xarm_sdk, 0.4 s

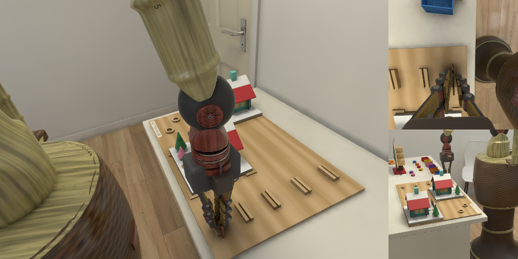R 387 -26 45, 0 0 -100, -97 -22 0, 12. Camera 338 -312 475, 8 82 -57, 98 -17 -11
arm.set_servo_cartesian([386.9, -26.0, 44.7, 180.0, 0.3, -77.1])
arm.set_gripper_position(78)

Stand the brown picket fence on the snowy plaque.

arm.set_servo_cartesian([386.9, -25.9, 44.6, 180.0, 0.3, -77.1])
arm.set_gripper_position(2)
